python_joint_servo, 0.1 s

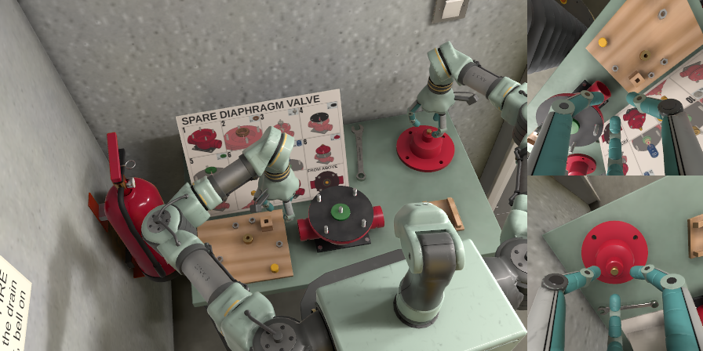R joints 85 43 -91 63 -122 101 50, 602 -375 117, 0 0 -100, -49 87 0, 49, tips 0 -32 146, 28 17 146, -28 16 146. L joints 79 27 -75 107 -142 128 99, 463 99 162, -1 1 -100, 38 92 0, 39, tips 0 27 147, 24 -14 147, -24 -14 147. Torso joints 383. Camera -220 238 1307, 57 -9 -82, -29 -95 -10
right.servo_j([1.489, 0.751, -1.591, 1.106, -2.137, 1.769, 0.864])
right.gripper.move(0.049)
right.move_thumb(0.000, -0.032, 0.146)
right.move_index(0.028, 0.017, 0.146)
right.move_middle(-0.028, 0.016, 0.146)
left.servo_j([1.371, 0.478, -1.315, 1.867, -2.484, 2.233, 1.734])
left.gripper.move(0.039)
left.move_thumb(0.000, 0.027, 0.147)
left.move_index(0.024, -0.014, 0.147)
left.move_middle(-0.024, -0.014, 0.147)
torso.move(0.383)

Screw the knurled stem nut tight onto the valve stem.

right.servo_j([1.488, 0.751, -1.591, 1.105, -2.137, 1.768, 0.865])
right.move_middle(-0.029, 0.016, 0.146)
left.servo_j([1.333, 0.620, -1.264, 1.858, -2.514, 2.244, 1.916])
left.gripper.move(0.040)
left.move_thumb(0.000, 0.028, 0.147)
